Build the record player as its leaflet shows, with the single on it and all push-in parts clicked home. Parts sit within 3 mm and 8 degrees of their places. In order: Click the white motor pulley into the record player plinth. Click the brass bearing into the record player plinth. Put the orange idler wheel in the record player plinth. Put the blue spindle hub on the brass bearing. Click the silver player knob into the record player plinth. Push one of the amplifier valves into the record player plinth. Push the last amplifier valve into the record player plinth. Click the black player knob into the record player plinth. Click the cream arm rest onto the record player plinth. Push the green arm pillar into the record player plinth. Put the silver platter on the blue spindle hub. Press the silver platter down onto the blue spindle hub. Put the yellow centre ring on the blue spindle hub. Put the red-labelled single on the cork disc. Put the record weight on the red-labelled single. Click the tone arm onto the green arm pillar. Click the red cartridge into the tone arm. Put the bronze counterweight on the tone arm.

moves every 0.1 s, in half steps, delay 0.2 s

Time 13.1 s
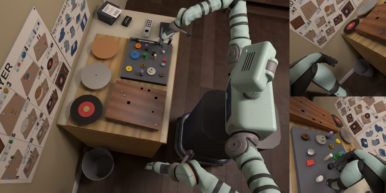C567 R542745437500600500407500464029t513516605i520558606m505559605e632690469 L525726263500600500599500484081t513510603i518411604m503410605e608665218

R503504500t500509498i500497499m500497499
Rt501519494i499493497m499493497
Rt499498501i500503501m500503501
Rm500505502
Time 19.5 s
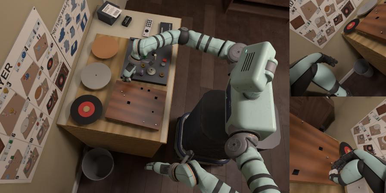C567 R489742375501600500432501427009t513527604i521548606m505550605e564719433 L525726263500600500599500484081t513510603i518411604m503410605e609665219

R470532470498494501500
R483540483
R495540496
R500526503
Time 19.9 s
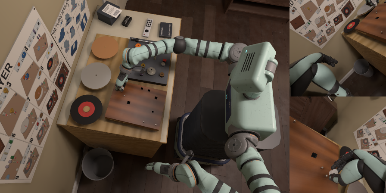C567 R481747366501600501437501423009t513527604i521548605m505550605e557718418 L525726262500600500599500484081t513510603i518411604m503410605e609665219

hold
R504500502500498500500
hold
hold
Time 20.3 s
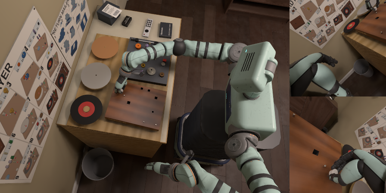C567 R480752365500600500437501423009t513527604i521548605m505550605e557721417 L525726263500600500599500484081t513510603i518411604m503410605e609665219

R502496503
hold
R502496503
R502496503
R502496503
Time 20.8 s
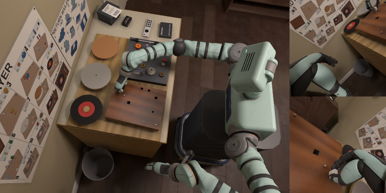C567 R480752366501600500437501422009t513527604i521548605m505550605e557721416 L525726263500600500599500484081t513510603i518411604m503410605e609665219

R502496503
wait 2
R504502502
R506510501
R506514501
R503514500
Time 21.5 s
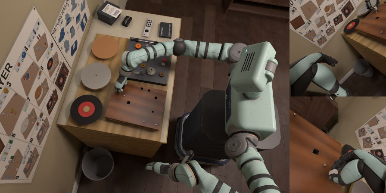C567 R480752366501600500437501422009t513527604i521548605m505550605e557721417 L525726263500600500599500484081t513510603i518411604m503410605e609665219

hold
R503500500
hold
hold
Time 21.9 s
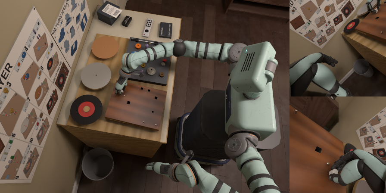C567 R480755366501600500437501422009t513527604i521548605m505550605e558723417 L525726263500600500599500484081t513510603i518411604m503410605e609665219

Rt500506498i499498499m500498499
Rt500502500i500499500m500499500
Rt500499500i500501500m500501500
Rt500499500i500501500m500501500
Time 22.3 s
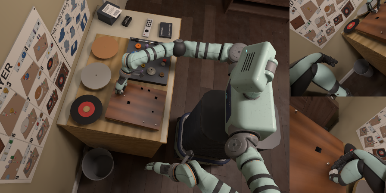C567 R480755366501600500437501422009t513527604i521548605m505550605e558723417 L525726263500600500599500484081t513510603i518411604m503410605e609665219

Rt500498500i500502500m500502500
Rt500497500i500503500m500503500
Rt500495500i500507500m500506500
Rt500496500
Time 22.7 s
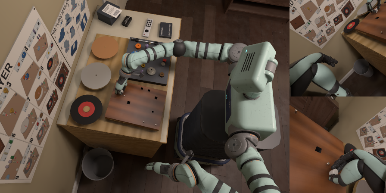C567 R480755366501600500437501422012t513526605i521550606m506551606e558723417 L525726263500600500599500484081t513510603i518411604m503410605e609665219

Rt500498500
hold
hold
Ri499500500
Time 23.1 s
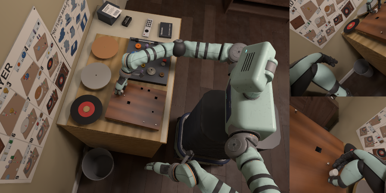C567 R480755366501600500437501422022t513521605i521556606m506557606e558723417 L525726263500600500599500484081t513510603i518411604m503410605e609665219

R504494502
R504482502
R500472500
R493476490
R488488484t500501500
R489500485
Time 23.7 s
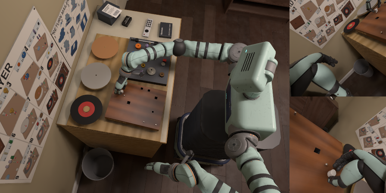C567 R480753366501600500437501422023t513521605i520557606m506557606e557722416 L525726263500600500599500484081t513510603i518411604m503410605e609665219

R495506489
R500512497
R503520500
R502526503
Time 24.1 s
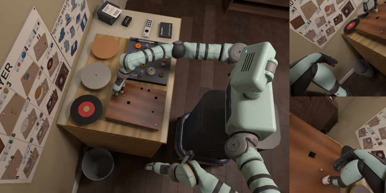C567 R477752362501600500437501422022t513522605i520557606m506557606e556720411 L525726262500600500599500484081t513510603i518411604m503410605e609665219

R500532503
R497532502
R496532501t502499501
R497532500t503499501
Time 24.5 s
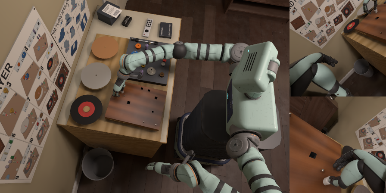C567 R478753362500600501437501422022t511522604i520557606m506557606e556720410 L526726262500600500599500484081t513510603i518411604m503410605e608665218

R501532502t503500501
R504532505t504501501
R503532508
R499532508t505500502
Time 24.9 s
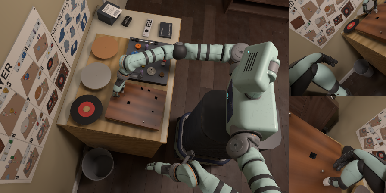C567 R478753362501600502437502422023t510521604i520557606m506557606e555720409 L526726262500600500599500484081t513510603i518411604m503410605e608665218

R496532508t506499502
R494532505
R494532502
R496532501t503497501
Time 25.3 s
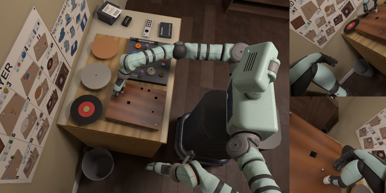C567 R478753363501600501437502422020t512524604i520557606m506557606e555720410 L526726262500600500599500484081t513510603i518411604m503410605e608665218

hold
hold
hold
R501516502
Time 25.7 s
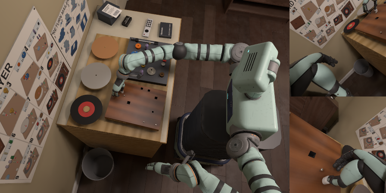C567 R477753363501600501437502422022t514522604i520557606m506557606e555719409 L526726262500600500599500484081t513510603i518411604m503410605e608665218

R502502503t502499501
R506494505
R514490509t501499501
R520492517
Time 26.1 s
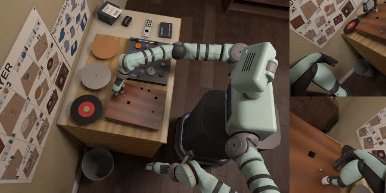C567 R477752363502600501437502422022t515522605i520557606m506557606e555719409 L525726263500600500599500484081t513510603i518411604m503410605e608665218

R521500519t498501500
R514514512t498501499
R506524505t498501499
R501518502
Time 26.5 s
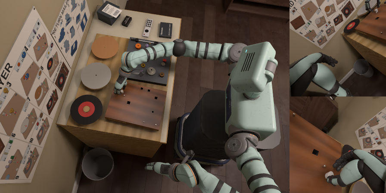C567 R480752366500600500437501422023t514521606i520557606m506557606e557721416 L526726263500600500599500484081t513510603i518411604m503410605e609665219

hold
R504498502
hold
Rt500503500i500497500m500496500
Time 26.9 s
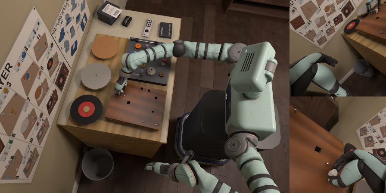C567 R480755366501600500437501422022t513522605i520557606m506557606e557723416 L525726263500600500599500484081t513510603i518411604m503410605e609665219

Rt500505500i500494500m500494500
Rt500505500m500494500
Rt500505500i500494500m500494500
Rt499501500i500494500m500494500
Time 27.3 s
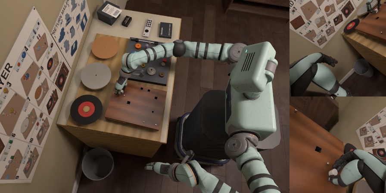C567 R480755366501600500437501422015t513525605i520553606m506553606e558723416 L525726263500600500599500484081t513510603i518411604m503410605e609665219

Ri500494500m500494500
Rt500504499i500498499m500498499
Rt501507498i499498498m500498498
hold
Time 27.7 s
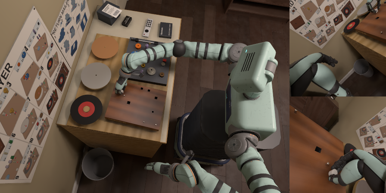C567 R480755366501600500437501422010t513525605i520548606m506548607e558723416 L525726262500600500599500484081t513510603i518411604m503410605e609665219

R504492502
R503488500t500505499
R503490500
hold
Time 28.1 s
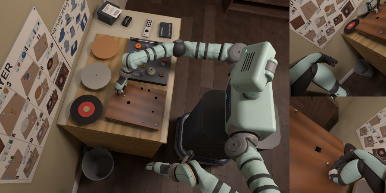C567 R480755366501600500437501422010t513527605i520550605m506550606e558723416 L525726263500600500599500484081t513510603i518411604m503410605e609665219

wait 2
Rt500503499i500499500m500499499
Rt500499500i500499500m500500501
Ri500501500m500501500
Rt500498500i500502500m500502500
Rt500498500i500503500m500503499
Rt500497500i500503500m500503500
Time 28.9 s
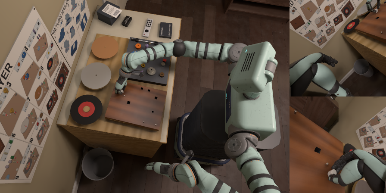C567 R480754366501600500437501422012t513525605i520550605m506550606e557723416 L525726263500600500599500484081t513510603i518411604m503410605e609665219

Rt500493500i500508500m500509500
Rt500493500i500509500m500510500
hold
Ri500504500
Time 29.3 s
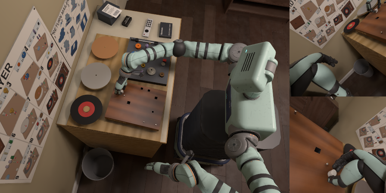C567 R480754366501600500437501422023t513521605i520556605m506556606e557723416 L525726263500600500599500484081t513510603i518411604m503410605e609665219

Rm499501500
hold
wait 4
R504488502
R504476502
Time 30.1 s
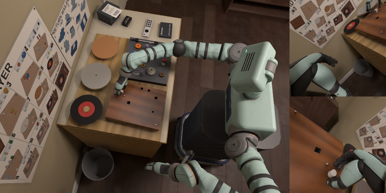C567 R480754366501600500437501422032t513517605i520561605m505562606e557723416 L525726263500600500599500484081t513510603i518411604m503410605e609665219

R505462504
R510450510
R517452523
R526466538
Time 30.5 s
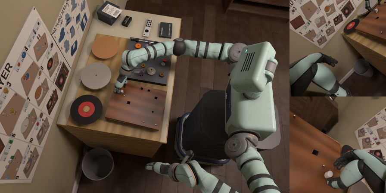C567 R480749366501600500437501422032t513517605i520561605m505562606e557721417 L525726263500600500599500484081t513510603i518411604m503410605e609665219

R536480553
R546492566
R551496577
R556498583
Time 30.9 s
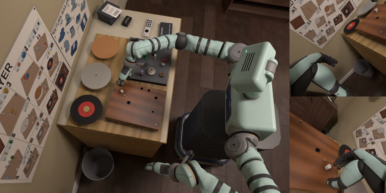C567 R486743376500600500437500422032t513517605i520561605m505562606e560719426 L525726263500600500599500484081t513510603i518411604m503410605e609665219

R558498586
R558498586
R556498580
R550498572
